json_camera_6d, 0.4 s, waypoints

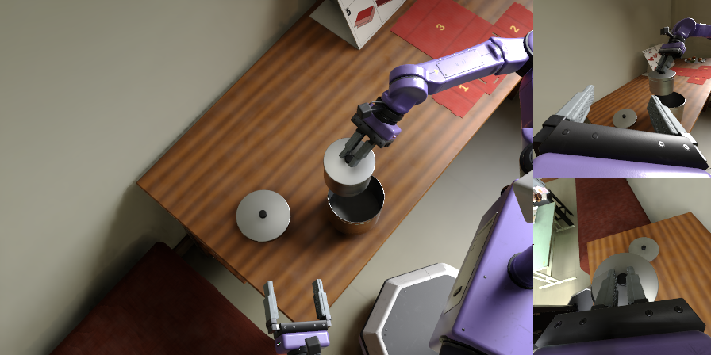R 190 -46 1348, -52 71 47, -66 -69 31, 19. L 53 220 1177, -14 -89 43, 94 2 33, 94. Camera 1495, -7 -36 -93
{"right": {"position": [0.190, -0.046, 1.348], "rotation": [-0.547, 0.144, -0.825, -0.655, -0.687, 0.314], "gripper": 0.019}, "left": {"position": [0.053, 0.220, 1.177], "rotation": [0.306, -0.455, -0.836, 0.942, 0.020, 0.334], "gripper": 0.094}}

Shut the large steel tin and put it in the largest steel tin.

{"right": {"position": [0.213, 0.015, 1.366], "rotation": [-0.554, 0.141, -0.820, -0.648, -0.691, 0.319], "gripper": 0.000}, "left": {"position": [0.054, 0.220, 1.177], "rotation": [0.307, -0.455, -0.836, 0.942, 0.020, 0.335], "gripper": 0.094}}
